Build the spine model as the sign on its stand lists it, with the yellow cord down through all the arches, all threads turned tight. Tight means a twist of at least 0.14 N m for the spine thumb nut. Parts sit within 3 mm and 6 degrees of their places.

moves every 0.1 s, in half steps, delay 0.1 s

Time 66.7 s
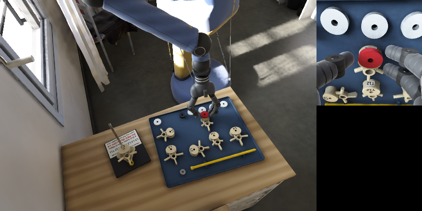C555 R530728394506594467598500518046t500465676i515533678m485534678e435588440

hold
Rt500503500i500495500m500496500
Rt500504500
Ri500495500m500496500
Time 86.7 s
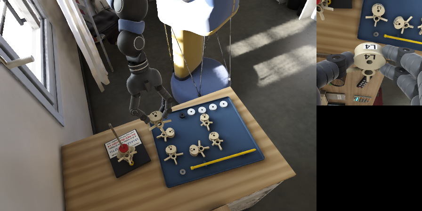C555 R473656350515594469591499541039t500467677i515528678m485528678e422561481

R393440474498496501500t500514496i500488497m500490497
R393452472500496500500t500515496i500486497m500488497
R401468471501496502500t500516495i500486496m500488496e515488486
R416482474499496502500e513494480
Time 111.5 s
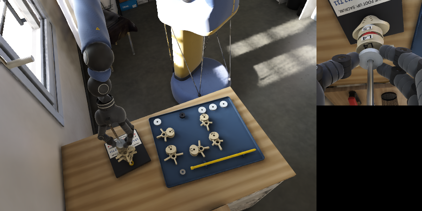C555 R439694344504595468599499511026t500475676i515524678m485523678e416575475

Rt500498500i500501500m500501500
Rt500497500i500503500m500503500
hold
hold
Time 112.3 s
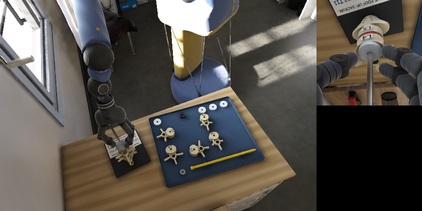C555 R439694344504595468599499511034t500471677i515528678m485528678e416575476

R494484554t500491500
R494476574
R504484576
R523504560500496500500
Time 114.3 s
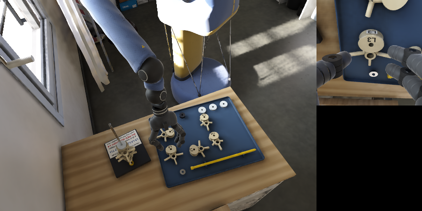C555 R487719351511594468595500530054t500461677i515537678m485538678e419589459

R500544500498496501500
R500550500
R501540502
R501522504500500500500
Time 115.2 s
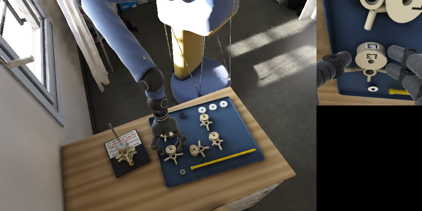C555 R487730351511594468595500532051t500463677i515536678m485536678e420594455

Rt500505500i500495500m500495500
Rt500505500i500495500m500495500
Rt500505500i500495500m500495500
Rt500500499i500494500m500499500
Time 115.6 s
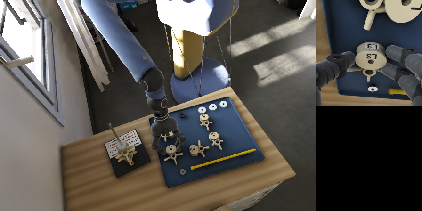C555 R487730351511594468595500532041t500468677i515534678m485531678e420594455

Rt500499500
Ri500494500
Ri500494499
Ri500493500
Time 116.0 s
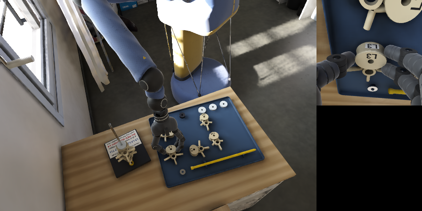C555 R487730351512594468595499532041t500467677i515532679m485530679e420594455

Rt500502499i500498499m500498499
Rt500508498i500494498m500494498
Rt500513496i500490497m500490497
Rt500516495i500486496m500487497
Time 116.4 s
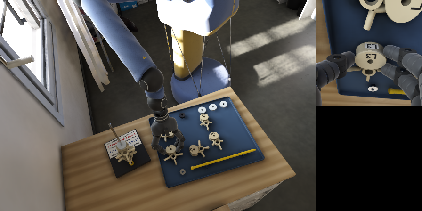C555 R487730351511594468595499532039t500469676i515530678m485529678e420594455

hold
hold
R499474502
R499448502
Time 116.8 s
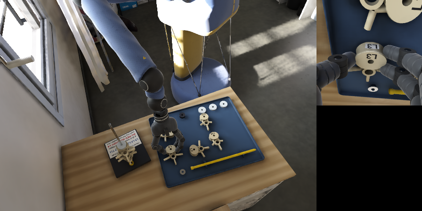C555 R487730351511594468595500532037t500470676i515530678m485528678e419593456

R492412500
R483388498500498500500
R469374492500496500500
R459372486500494500500
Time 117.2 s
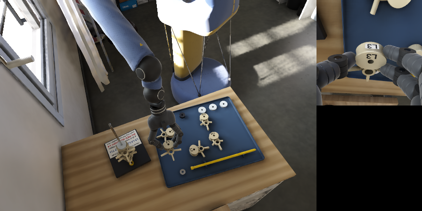C555 R484710350511594467594500533037t500470676i515530678m485528678e418583464

R452374484500494500500
R450374485500494500500
R452374484500494500500
R453374486500494500500
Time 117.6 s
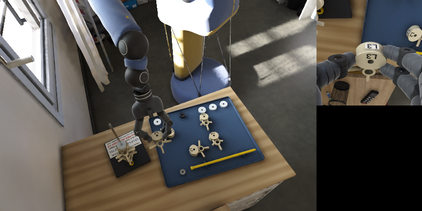C555 R473682346513594468593500537037t500470676i515530678m485528678e419572473

R451376487500494500500
R448378485501494502500
R442384485501494502500
R432396486500494500500
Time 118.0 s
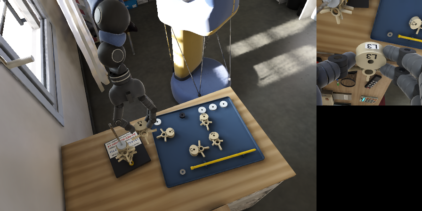C555 R462655342514594469591500542037t500470676i515530678m485528678e424561479

R416434490500494500500
R412472495500496500500
R427498499500498500500
R452506501498498501500
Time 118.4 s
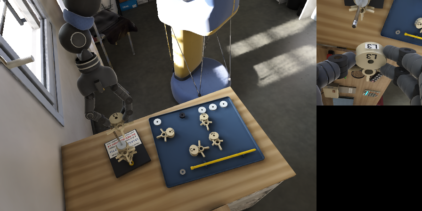C555 R444644340516594470589499545037t500470676i515529678m485528678e426558481

R480504503
R495498504
hold
hold
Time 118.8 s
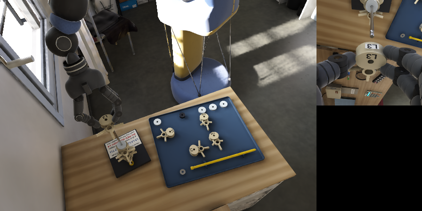C555 R440645340516594469589500546037t500470676i515529678m485528678e425558481

hold
hold
R497506513499498498500
R493516521499494498500
R493520519
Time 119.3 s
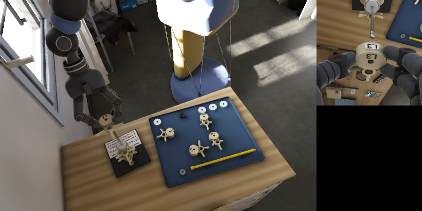C555 R439647342517594469588499547037t500470676i515529678m485528678e423559483

R497520511499498498500
R499516504
R501512502
hold
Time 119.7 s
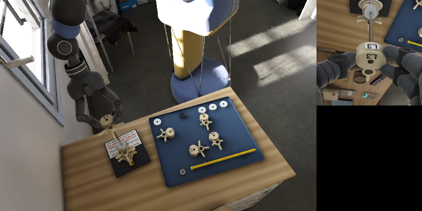C555 R438651343519593470587498549037t500470676i515529678m485528678e421562484

hold
hold
R499508504496500499500
R499516504493500496500
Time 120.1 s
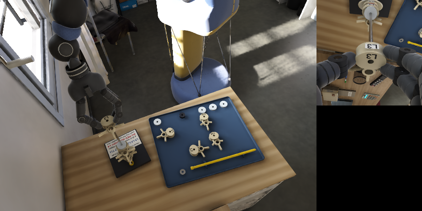C555 R438652343518593469587499549037t500470676i515529678m485528678e419563485

R499518504
R499514502
R501508504
R501500504
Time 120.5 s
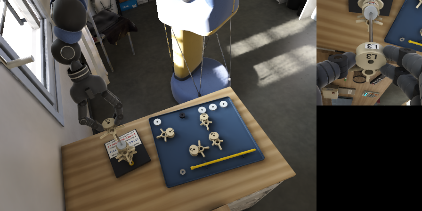C555 R438656343520592467587498549037t500470676i515530678m485528678e417566486

hold
hold
R501516502502500501500
R502540499505500503500
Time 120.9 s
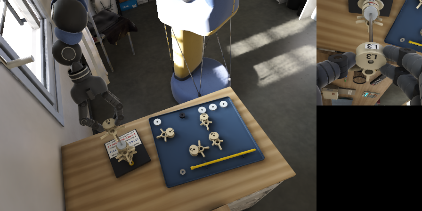C555 R438658343520592467587498549037t500470676i515529678m485528678e417567485

R502566499505500503500
R500582500t500512497i500490498m500489497
R501590502t500509498i500491498m500491497
R501588502t500511497i500490498m500490497
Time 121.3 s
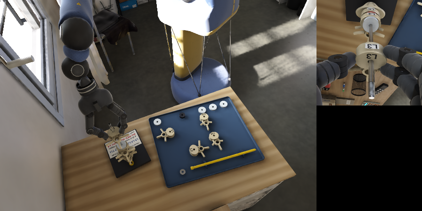C555 R438676343519593469587498549037t500470676i515530678m485529678e414574481

R501580502t500513496i500488497m500489496
R501566502t500514496i500487497m500487496
R501546502
R501528502
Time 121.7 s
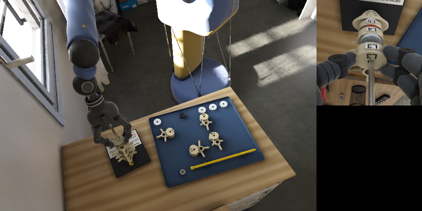C555 R438691343519593469587498549037t500470676i515530678m485528678e412580479

R501510502
hold
hold
Rt500512497i500489497m500490497
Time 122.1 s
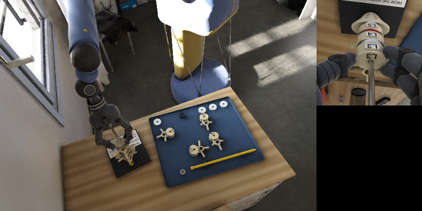C555 R438693343519593469587498549037t500470676i515529678m485528678e412581478

R501498502t500509498i500492498m500492498
Rt500503499i500497499m500497499
Rt500499500i500501500m500501500
Rt500498500i500502500m500502500
Rt500497500i500503500m500503500
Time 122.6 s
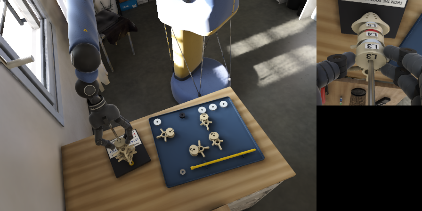C555 R438693343519593469587498549040t500468676i515531678m485530678e412581478

Rt500496500i500504500m500504500
Rt500498500
Rt500499500
R501492502t500499500m500502500
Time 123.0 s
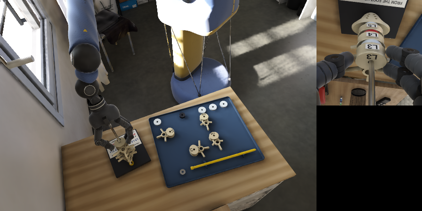C555 R438693343519593469587498549047t500465676i515535678m485534678e412581478

R498478509
R493466521
R478466548
R465478570
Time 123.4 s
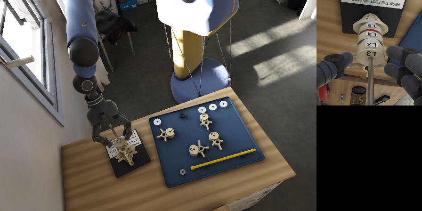C555 R436688348519593469587499549049t500464676i515535678m485535678e411577484

R473492576502500501500
R497508571507498504500t500504500i500495500m500496500
R537532565512496507500t500511500i500488500m500488500
R570554559517496510500t500511500i500488500
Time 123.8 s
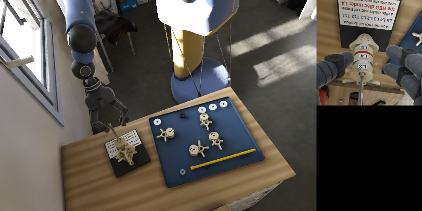C555 R436690364516595473587499550040t500468676i515531678m485531678e410573494

R587564559520498511500t500501500i500499500m500499500
R591566560520498513500t500505499i500496499m500497499e517508441
R592566562520496513500t500503500i500496500m500497500
R590566562520496511500
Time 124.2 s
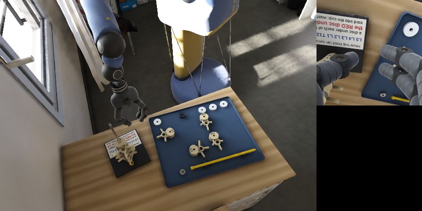C555 R454705378508599487586500551027t500475676i515524678m485525678e413573484

R582560556517496510500t500502500m500496500
R571550547515496508500t500505499i500496499m500496499
R551534536510498507500t500501500i500500499m500498500
R534522524507498504500t500503499i500496499m500497499
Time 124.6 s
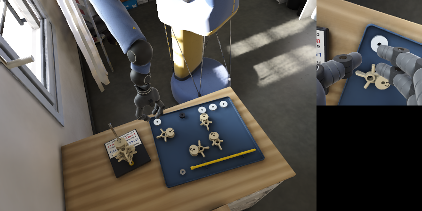C555 R469717388500600498585501553019t500479676i515520678m485521677e417576472

R518508512504500501500t500499501i500501501m500500501
R505500505i500501501
Rm500501501
Ri500501500
R499498502
